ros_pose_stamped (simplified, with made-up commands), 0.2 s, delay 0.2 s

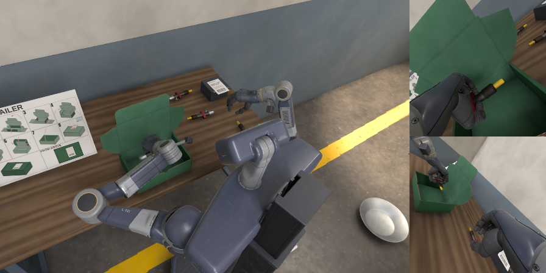R 352 -358 205, 30 17 -94, 81 47 34, 22, tips 14 29 124, 21 65 125, 4 66 125, -12 65 121, -27 68 109. L 463 9 114, 20 -4 -98, -96 21 -20, 7, tips 18 -30 108, 18 -59 110, 6 -45 62, -11 -43 55, -22 -42 51. Base. Camera -138 461 1085, 40 -52 -75, -72 -69 9
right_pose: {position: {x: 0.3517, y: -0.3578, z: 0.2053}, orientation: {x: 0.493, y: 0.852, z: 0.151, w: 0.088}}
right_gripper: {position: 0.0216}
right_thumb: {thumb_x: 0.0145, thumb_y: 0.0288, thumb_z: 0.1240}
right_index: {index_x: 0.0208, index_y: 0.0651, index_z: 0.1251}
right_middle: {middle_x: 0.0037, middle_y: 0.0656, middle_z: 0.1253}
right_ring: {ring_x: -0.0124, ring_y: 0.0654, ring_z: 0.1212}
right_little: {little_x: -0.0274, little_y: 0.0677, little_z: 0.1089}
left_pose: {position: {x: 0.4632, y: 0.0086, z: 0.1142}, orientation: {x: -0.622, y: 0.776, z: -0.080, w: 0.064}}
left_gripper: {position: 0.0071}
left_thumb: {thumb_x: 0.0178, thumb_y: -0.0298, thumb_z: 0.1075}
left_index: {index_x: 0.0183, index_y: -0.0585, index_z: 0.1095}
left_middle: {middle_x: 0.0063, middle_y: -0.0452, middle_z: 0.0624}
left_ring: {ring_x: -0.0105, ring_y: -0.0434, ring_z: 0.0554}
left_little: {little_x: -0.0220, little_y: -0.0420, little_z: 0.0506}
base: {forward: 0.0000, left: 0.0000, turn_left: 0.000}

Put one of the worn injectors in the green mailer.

right_pose: {position: {x: 0.3517, y: -0.3580, z: 0.2051}, orientation: {x: 0.493, y: 0.853, z: 0.151, w: 0.088}}
right_gripper: {position: 0.0215}
right_thumb: {thumb_x: 0.0147, thumb_y: 0.0291, thumb_z: 0.1243}
right_index: {index_x: 0.0207, index_y: 0.0647, index_z: 0.1259}
right_middle: {middle_x: 0.0038, middle_y: 0.0657, middle_z: 0.1253}
right_ring: {ring_x: -0.0123, ring_y: 0.0655, ring_z: 0.1212}
right_little: {little_x: -0.0274, little_y: 0.0672, little_z: 0.1088}
left_pose: {position: {x: 0.4722, y: 0.0063, z: 0.0958}, orientation: {x: -0.622, y: 0.776, z: -0.080, w: 0.064}}
left_gripper: {position: 0.0000}
left_thumb: {thumb_x: 0.0177, thumb_y: -0.0452, thumb_z: 0.0975}
left_index: {index_x: 0.0233, index_y: -0.0354, index_z: 0.0920}
left_middle: {middle_x: 0.0063, middle_y: -0.0444, middle_z: 0.0630}
left_ring: {ring_x: -0.0103, ring_y: -0.0429, ring_z: 0.0556}
left_little: {little_x: -0.0216, little_y: -0.0420, little_z: 0.0506}
base: {forward: -0.0001, left: 0.0001, turn_left: 0.000}
